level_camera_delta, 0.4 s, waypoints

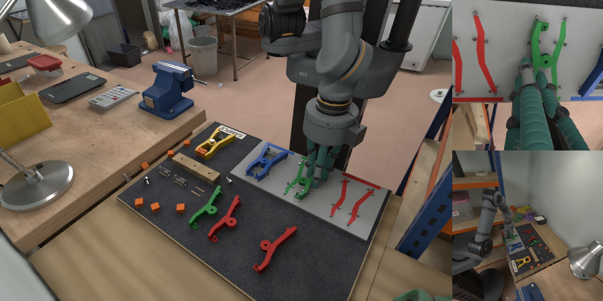R 190 495 463, 0 100 0, -99 0 -15, 25. Base. Camera 529, -4 65 76, 100 7 0

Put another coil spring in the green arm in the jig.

R499473500500501500500 B500500500
